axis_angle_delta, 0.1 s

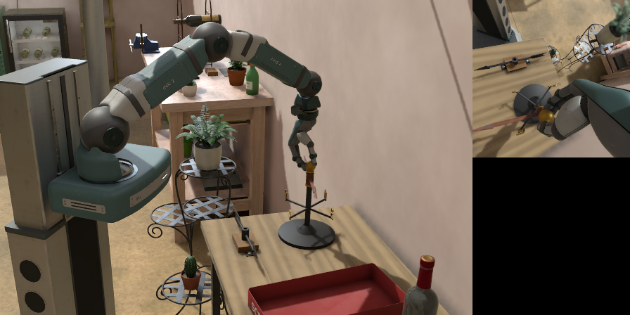R 451 462 239, 52 -30 -80, -69 40 -60, 23, tips 17 27 124, 24 64 125, 7 66 125. Base. Camera 776 -1085 897, -31 87 -38, 94 34 0

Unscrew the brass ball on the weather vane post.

position: 0.1 -0.3 0.0; rotation: 0.00 0.00 1.00 29.9; gripper: 0.9; thumb: -0.1 1.7 -0.5; index: -0.1 -0.8 -0.3; middle: 0.0 -0.8 -0.3
base: 0.0 0.0 0.0
